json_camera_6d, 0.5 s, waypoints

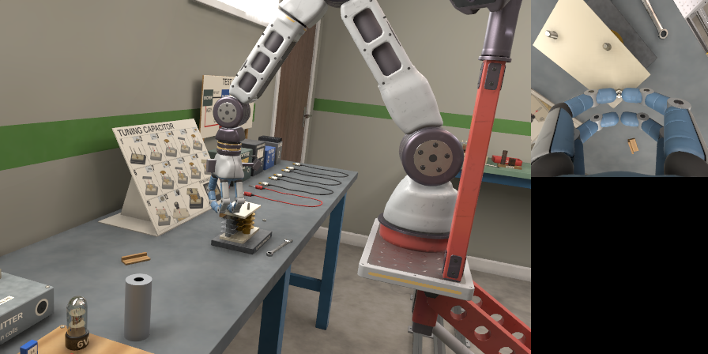R -105 88 1152, -10 97 22, 44 24 -86, 5, tips 19 -11 131, 18 11 131, -18 9 130, -18 -9 130. Base. Camera 442, 9 -97 -22
{"arm": {"position": [-0.105, 0.088, 1.152], "rotation": [0.890, -0.008, 0.455, 0.443, 0.241, -0.863], "gripper": 0.005, "thumb": [0.019, -0.011, 0.131], "index": [0.018, 0.011, 0.131], "middle": [-0.018, 0.009, 0.130], "ring": [-0.018, -0.009, 0.130]}, "base": [0.000, 0.000, 0.000]}

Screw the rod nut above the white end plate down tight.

{"arm": {"position": [-0.105, 0.088, 1.151], "rotation": [0.872, -0.019, 0.489, 0.478, 0.240, -0.845], "gripper": 0.000, "thumb": [0.019, -0.008, 0.129], "index": [0.018, 0.005, 0.128], "middle": [-0.018, 0.003, 0.127], "ring": [-0.018, -0.003, 0.127]}, "base": [0.000, 0.000, 0.000]}
